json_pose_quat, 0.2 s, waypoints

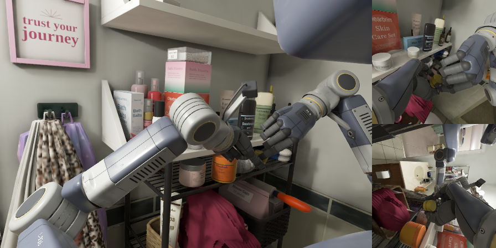R 434 -112 1528, 41 54 -73, -78 62 3, 22, tips 16 20 124, 17 70 125, 6 43 69, -10 42 60, -22 40 54. L 437 -102 1510, -3 -76 -65, -98 14 -12, 15, tips 14 -26 124, 15 -67 125, 6 -45 62, -10 -43 56, -22 -42 50. Camera -29 164 1681, 96 -19 -19, -18 -98 6
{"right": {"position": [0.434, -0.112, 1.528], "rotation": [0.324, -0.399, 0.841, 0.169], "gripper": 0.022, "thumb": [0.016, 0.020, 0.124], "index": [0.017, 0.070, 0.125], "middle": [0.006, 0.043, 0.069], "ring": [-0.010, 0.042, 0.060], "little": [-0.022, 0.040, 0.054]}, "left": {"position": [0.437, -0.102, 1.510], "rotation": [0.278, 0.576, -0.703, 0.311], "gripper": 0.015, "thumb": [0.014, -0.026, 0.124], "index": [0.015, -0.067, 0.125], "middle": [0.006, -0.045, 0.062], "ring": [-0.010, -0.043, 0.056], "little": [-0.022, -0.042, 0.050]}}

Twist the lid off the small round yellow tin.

{"right": {"position": [0.434, -0.111, 1.528], "gripper": 0.028, "thumb": [0.015, 0.019, 0.124], "index": [0.014, 0.082, 0.125], "middle": [0.006, 0.043, 0.074], "ring": [-0.010, 0.039, 0.064], "little": [-0.022, 0.041, 0.058]}, "left": {"position": [0.438, -0.102, 1.510], "gripper": 0.000, "thumb": [0.017, -0.048, 0.118], "index": [0.018, -0.049, 0.119]}}
